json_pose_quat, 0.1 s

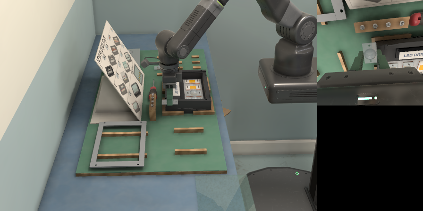R 550 196 86, 0 0 -100, -1 -100 0, 33. Base. Camera 556 1758 932, 2 -87 -49, -100 -1 -3
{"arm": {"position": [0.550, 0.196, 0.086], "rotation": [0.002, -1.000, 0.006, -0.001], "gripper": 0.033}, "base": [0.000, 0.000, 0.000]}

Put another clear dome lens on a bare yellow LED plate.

{"arm": {"position": [0.520, 0.136, 0.086], "rotation": [-0.001, -1.000, 0.006, 0.001], "gripper": 0.028}}
